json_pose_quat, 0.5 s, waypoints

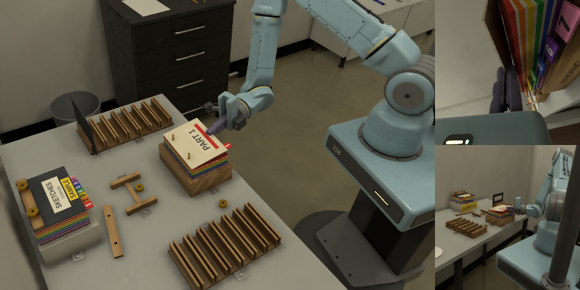R 500 -182 863, 90 42 -13, -13 -3 -99, 1. Base. Camera 806 508 1507, -32 -67 -67, -92 39 5
{"arm": {"position": [0.500, -0.182, 0.863], "rotation": [0.561, -0.627, 0.415, -0.346], "gripper": 0.001}, "base": [0.000, 0.000, 0.000]}

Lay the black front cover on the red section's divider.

{"arm": {"gripper": 0.019}}
